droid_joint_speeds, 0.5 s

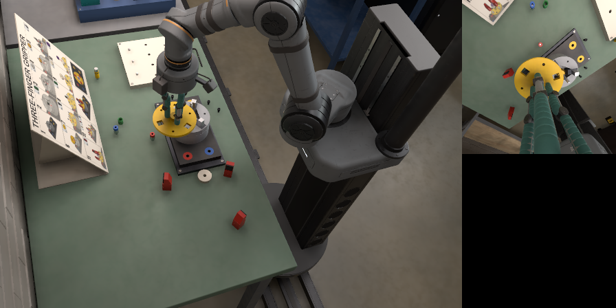R joints -35 72 19 111 -15 58 -55, 455 -106 185, 2 0 -100, 4 -100 0, 25. Torso joints 804. Base. Camera 679 626 1138, -28 -49 -82, -93 33 12

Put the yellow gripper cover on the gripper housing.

[0.19, 0.26, -0.14, 0.19, 0.01, -0.06, -0.20, 0.87, 0.000, 0.000, 0.000, 0.000]
